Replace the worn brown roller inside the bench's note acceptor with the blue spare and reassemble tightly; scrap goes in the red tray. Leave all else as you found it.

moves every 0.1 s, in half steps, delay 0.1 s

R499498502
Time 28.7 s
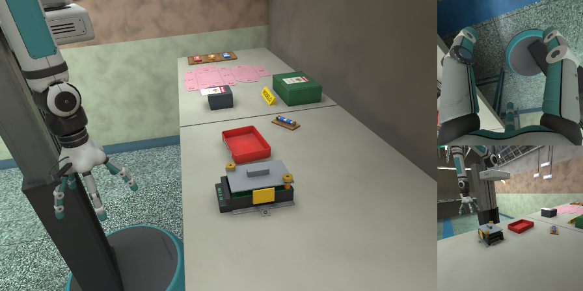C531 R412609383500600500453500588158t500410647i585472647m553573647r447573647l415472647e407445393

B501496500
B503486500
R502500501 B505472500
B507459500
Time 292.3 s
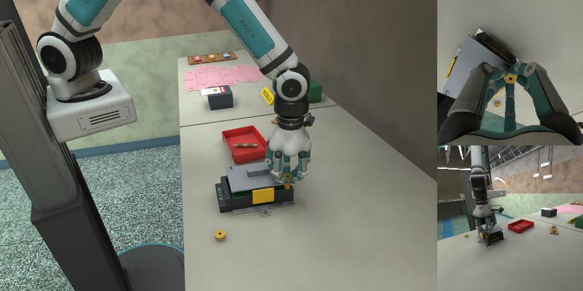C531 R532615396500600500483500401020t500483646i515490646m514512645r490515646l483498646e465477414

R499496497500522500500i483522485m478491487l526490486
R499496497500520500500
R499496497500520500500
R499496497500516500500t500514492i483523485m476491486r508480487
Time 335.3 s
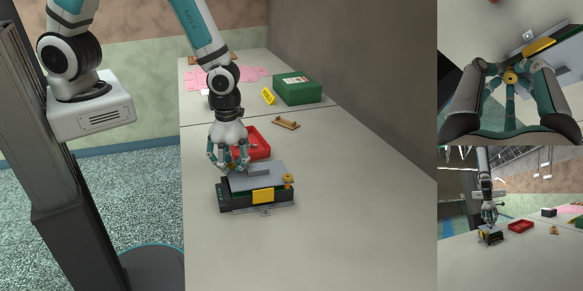C531 R495615412500600500531500405035t500474646i525492646m515521646r486520646l476492646e450462422

R497500501500396500500
R498498499500396500500
R498498499500396500500
R498498499500396500500
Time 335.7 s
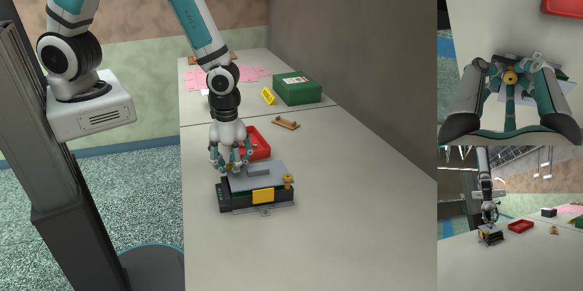C531 R495615412500600500589500454035t500474646i525492646m515521646r485520646l476492646e450462422

R498498499500396500500
R498498499500396500500
R498500499500396500500
R498500499500396500500
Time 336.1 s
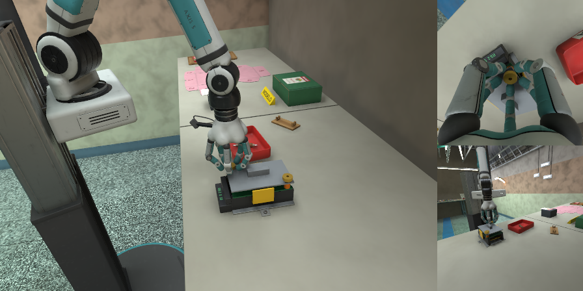C531 R495615412500600500595500530035t500474646i525492646m515521646r485520646l476492646e449462422

R498498499500398500500
R497498501500398500500
R497498501500396500500
R500498500500396500500
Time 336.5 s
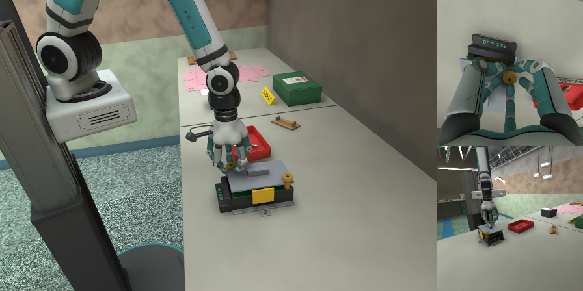C531 R495615412500600500547500588035t500474646i525492646m515521646r485520646l476492646e449462422

R500498500500396500500
R498500499500396500500
R498500499500396500500
R498498499500396500500
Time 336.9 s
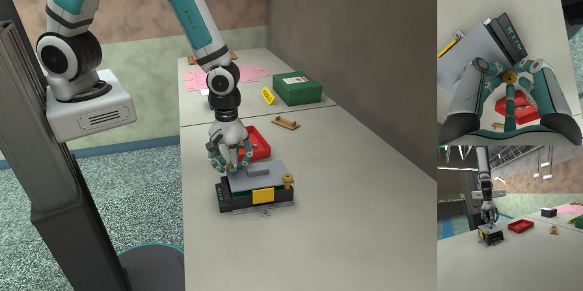C531 R495615412500600500471500596035t500474646i525492646m515521646r485520646l476492646e450462422

R498498499501396498500
R498498499501396498500
R498498499500424500500
R497498501500466500500
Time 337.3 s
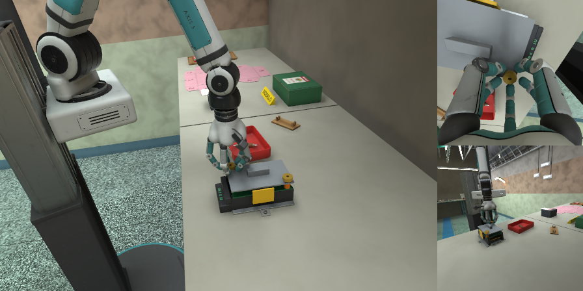C531 R495615412500600500413500549035t500474646i525492646m515521646r485520646l476492646e450462422

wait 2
R498500499500500500500t500499500m501500500
Rt500503500i497501500m499497500r502497500l503501500
Rt500506500i493502500m497495500r504494500l507502500
Rt500510500i491503500m494492500l505501500
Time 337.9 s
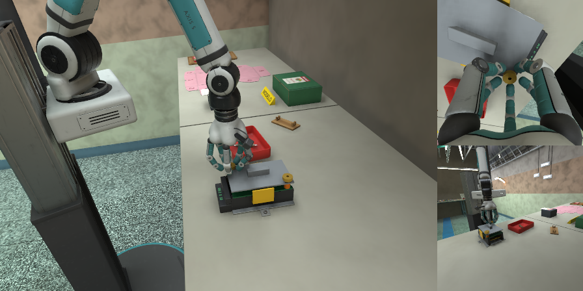C531 R495615412500600500409500542033t500475646i524492647m515520646r486520646l477493647e450462422

Rt500504500i495502500m497497500l505501500
Rt500499500i495502500m497496500r503496500l505502500
Rt500504498i495502497m497496497r503495497l505502497
Rt500511495i487504493m492489493r508489493l513504493
Rt500514494i484505490m491487491r509487490l515505490
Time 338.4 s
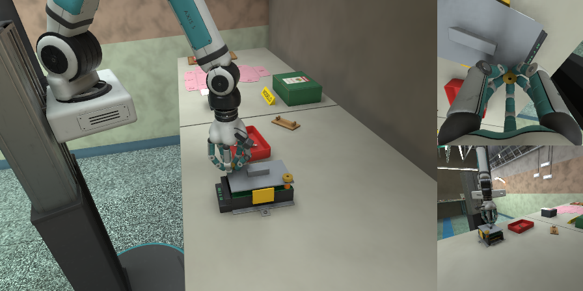C531 R495615412500600500409500542024t500479647i518494647m511515647r489515647l482494647e450462422

R498498499500526500500t500512494
R498498499500568500500
R498496499500594500500l514504492
R497496501500602500500t500512494i485506491r508485491l515504492
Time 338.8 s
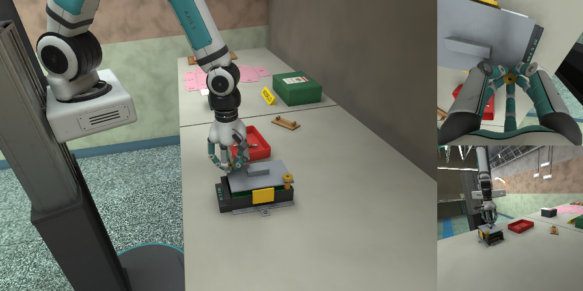C531 R495615412500600500422500562021t500481646i517494646m511514646r490515646l483495646e450462422

R497496501500604500500t500513493i483507489m490486490r509483489l518504490
R498496499500602500500t500515492i481508488m489484489r510482488l520504488
R498496499500602500500t500516491i480509487m488483488r510481487l521505487
R498496499500602500500
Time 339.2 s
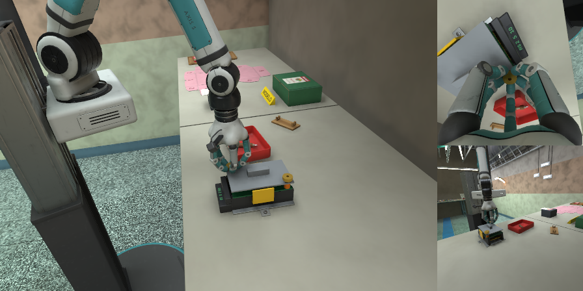C531 R495615412500600500487500599020t500481646i516494646m510514646r490515646l483495646e450462422

R498496499500586500500
R498496499500558500500
R498496499500540500500
R498496499500534500500
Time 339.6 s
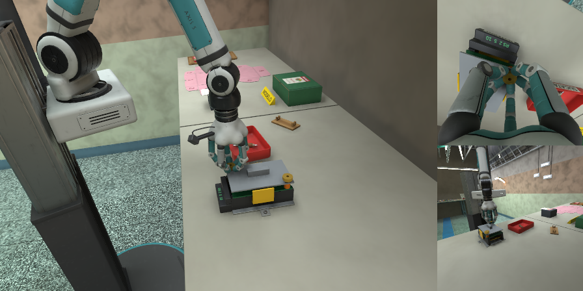C531 R495615412500600500547500588020t500481646i516494646m510514646r490515646l483495646e450462422

R498496499500534500500
R498496499500534500500
R498496499500552500500r509480487l521504487
R498496499501578498500
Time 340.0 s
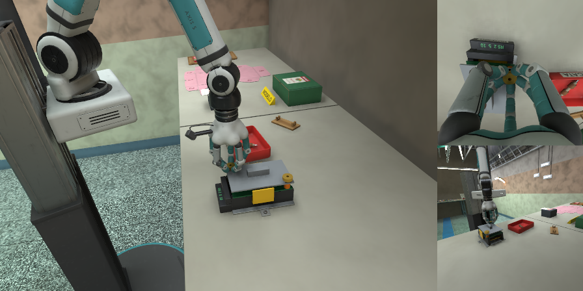C531 R495615412500600500568500573020t500481646i516494646m510514646r490515646l483495646e450462422

R496496498501578498500
R496496498500556500500
R496496498500540500500
R496496498500534500500
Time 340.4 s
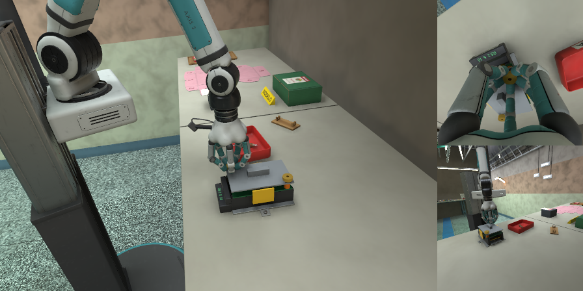C531 R495615412500600500595500531020t500481646i516494646m510514646r490515646l483495646e450462422

R496496498500534500500
R496496498500534500500
R496496498500552500500
R496496500500580500500
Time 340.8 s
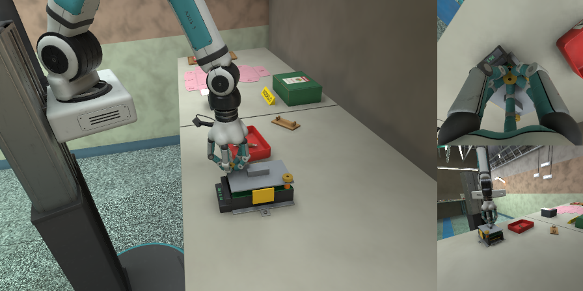C531 R495615412500600500600500505020t500481646i516494646m510514646r490515646l483495646e450462422

R496496500500596500500i481510487r508479487l521503487
R496496500500602500500
R496496500500592500500
R496496500500572500500
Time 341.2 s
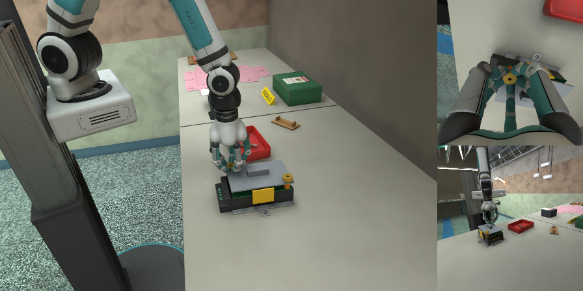C531 R496615412500600500577500436020t500482646i516493646m511514646r491515646l483495646e450462422

R496496500500560500500
R496496500500556500500i482513487m486485488r506477486l522500487
R496496500500546500500
R496496500500532500500i482516487m484487488l522497487
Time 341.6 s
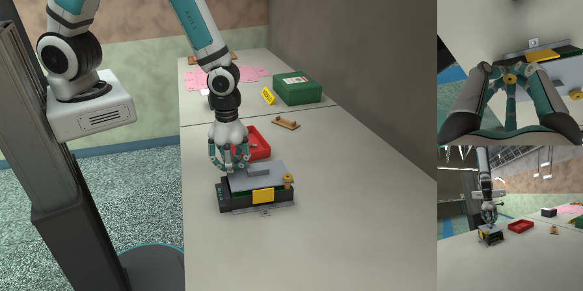C531 R495615412500600500542500409020t500482646i516491646m513512646r491516646l482497646e450462422

R497496501500524500500
R497496501500520500500m483488488r505476486l523496487
R497496501501520498500i483517487
R497496501501520498500i483518486r504476486l523495487
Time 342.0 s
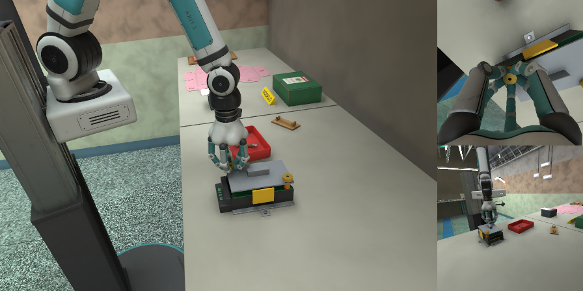C531 R495615412500600500528500404020t500482646i516491646m512512646r491516646l483497645e450462422

R497496501500520500500t500514492m482488488r508479487l523494488
R498496499500520500500i483518486m482488487r512483488
R498498499500498500500
Ri483518486m481488487r513484488
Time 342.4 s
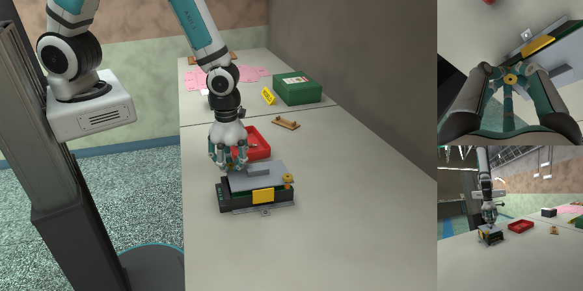C531 R495615412500600500515500401020t500483646i516492646m512513646r486511645l483495646e450462422

hold
Rr515486488
hold
Rt500512493i484514488m485488489r513488490l520498489
Rt500505497i493506496m493495496r506495496l508499496
Rt500499500i500500501m499500500r499500500l499500500
Ri501500500m500501500
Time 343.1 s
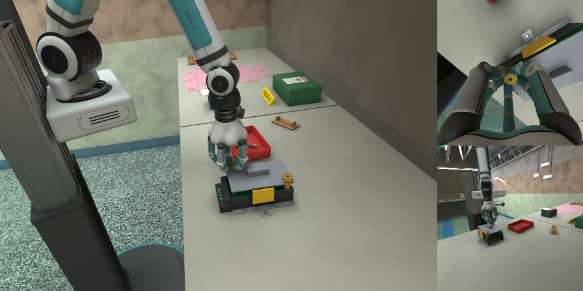C531 R495615412500600500519500402021t500482646i517492646m513514646r486512646l483495646e450462422

Rt500499500r499500500
Ri501501499m500501499l500499499
Rt500498499i502501499m501502499r499502499l499498499
Rt500494500i507500500m503506500r497506500l494497500
Rt500489500i512499499m505509500r496511500l489496500
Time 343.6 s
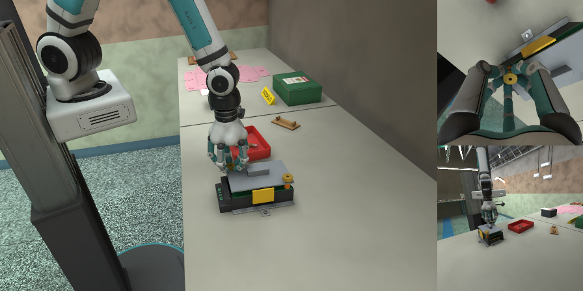C531 R495615412500600500519500402025t500480646i519491646m514516646r484513645l481494645e450462422

Rt500489501i513498500m505510501r496512501l489496501
Ri508498501
Ri504499501r499505501l496499501
hold
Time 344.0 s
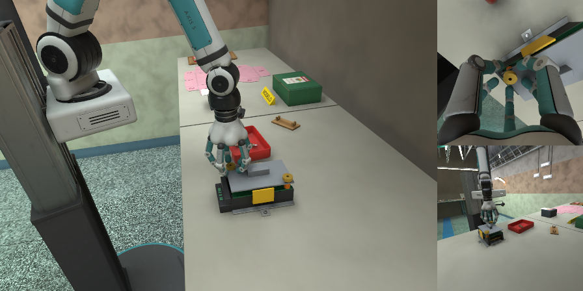C531 R495615412500600500519500402047t500468646i531490646m519526646r481525646l470490646e450462422

R497484501t500499500
R497464501r500501500
R496444500
R491428500
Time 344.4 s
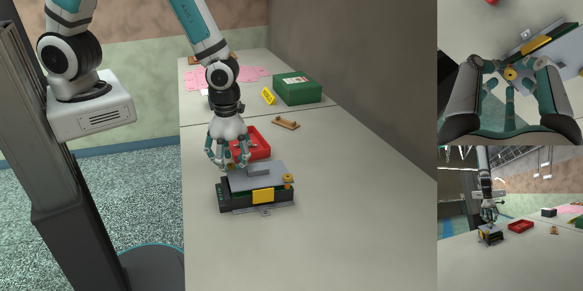C531 R495609412500600500519500402050t500467646i531490647m519526646r481526647l469490647e444458423

R480418503
R467414507
R457422509
R455432508
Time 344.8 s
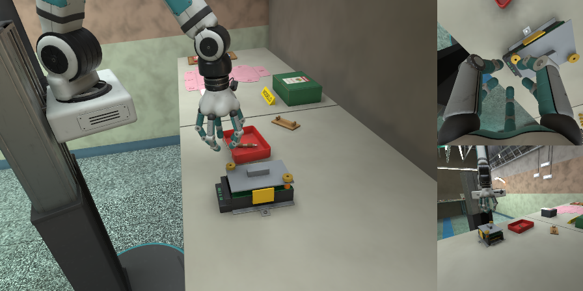C531 R490593413501600500519500402050t500467646i531490647m519526646r481526646l469490647e430451426

R462450507
R475466505
R487482502
hold
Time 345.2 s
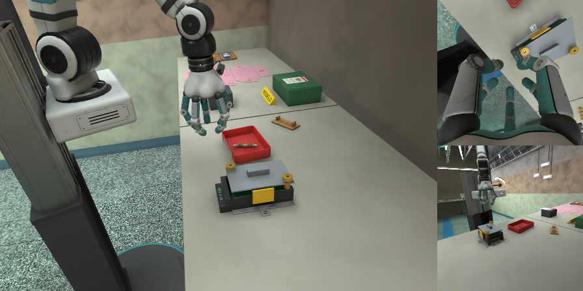C531 R483583415501600500519500402050t500467646i531490647m519526646r481527646l469490647e415447429

hold
hold
hold
hold
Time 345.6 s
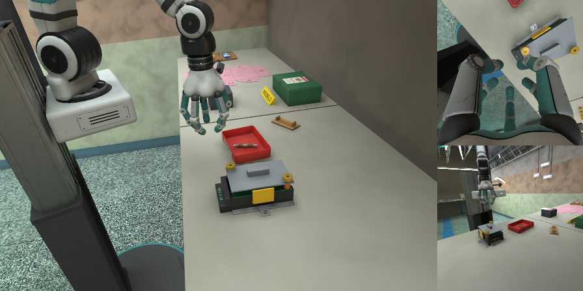C531 R483583415500600500519500402050t500467646i531490647m519526646r481527646l469490647e414447430

hold
hold
hold
hold
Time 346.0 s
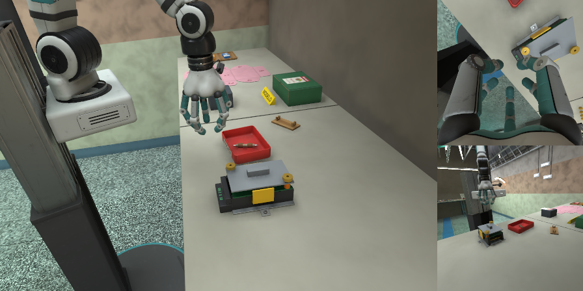C531 R483583415500600500519500402050t500467646i531490647m519526647r481527646l469490647e414447429

hold
hold
hold
hold
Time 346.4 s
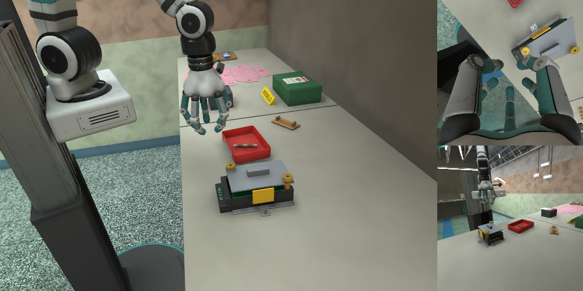C531 R483583415500600500519500402050t500467646i531490647m519526646r481527646l469490647e414447429

done
